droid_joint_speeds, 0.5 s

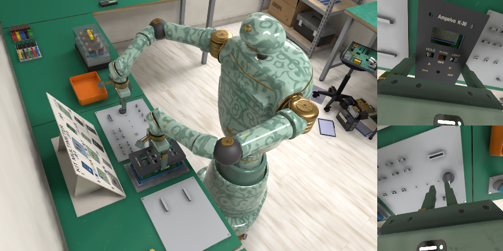R joints 91 62 -93 94 114 -95 66, 503 -371 878, 0 0 -100, -8 -100 0, 23. L joints 97 5 -99 78 118 -96 100, 502 -23 890, 0 1 -100, -4 -100 -1, 107. Torso joints 289. Base. Camera 881 688 1953, -40 -55 -73, -85 52 8

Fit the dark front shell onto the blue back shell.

[-0.10, 0.04, -0.04, -0.10, -0.09, 0.18, -0.19, 0.79, 0.00, 0.00, 0.00, 0.00, 0.00, 0.00, 0.00, 0.12, 0.001, 0.000, 0.000, 0.000]
